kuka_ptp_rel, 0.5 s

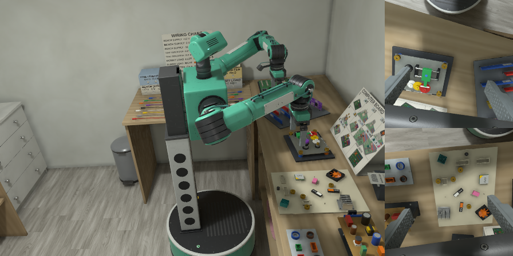R joints 15 115 4 119 121 -94 28, 382 -455 358, 0 0 -100, 0 100 0, 110. L joints 109 25 -82 116 112 -96 93, 422 35 322, 0 0 -100, 0 100 0, 110. Torso joints 602. Base. Camera 13 -1536 1085, -3 86 -51, 99 -3 -11

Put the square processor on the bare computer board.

R: PTP_REL {A1 0.00, A2 0.05, A3 0.05, A4 0.06, A5 0.04, A6 0.01, A7 0.06}
L: PTP_REL {A1 0.00, A2 0.08, A3 0.02, A4 0.08, A5 0.01, A6 0.01, A7 0.01}
SET_base({forward 10.4, left 10.9, turn_left -15.64})
